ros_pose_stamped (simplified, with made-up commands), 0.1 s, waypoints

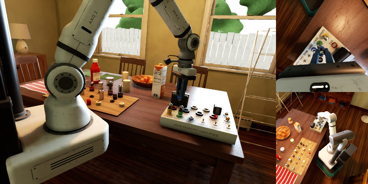R 512 -152 167, 0 1 -100, 36 93 1, 19. Base. Camera -117 -536 400, 65 69 -32, 74 -67 6
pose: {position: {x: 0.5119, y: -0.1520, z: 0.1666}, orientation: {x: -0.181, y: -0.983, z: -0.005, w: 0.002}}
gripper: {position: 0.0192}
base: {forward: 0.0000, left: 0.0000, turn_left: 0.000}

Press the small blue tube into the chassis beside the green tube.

pose: {position: {x: 0.5238, y: -0.1816, z: 0.1613}, orientation: {x: -0.177, y: -0.984, z: 0.000, w: -0.002}}
gripper: {position: 0.0001}
base: {forward: 0.0005, left: 0.0000, turn_left: 0.000}
